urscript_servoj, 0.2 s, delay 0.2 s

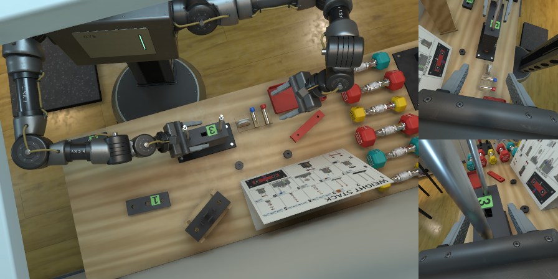R joints 82 3 -99 99 -17 2 -101, 398 236 172, -19 89 -40, 98 21 0, 72. L joints 33 101 -15 107 -82 50 -144, 344 486 287, 13 -63 -77, -98 -21 0, 72. Torso joints 695. Base. Camera 628 241 1311, -18 2 -98, 7 100 0
servoj([1.4358, 0.0570, -1.7229, 1.7238, -0.2916, 0.0405, -1.7648]) # right
rq_move(88) # right
servoj([0.5820, 1.7578, -0.2620, 1.8762, -1.4390, 0.8641, -2.5138]) # left
rq_move(88) # left
set_torso([0.695])
set_base([0.000, 0.000, 0.0000])

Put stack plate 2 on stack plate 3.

servoj([1.4964, 0.2208, -1.6862, 1.8812, -0.3249, 0.0668, -1.7241]) # right
servoj([0.5812, 1.7578, -0.2591, 1.8774, -1.4395, 0.8643, -2.5118]) # left
set_base([0.000, 0.000, -0.0004])
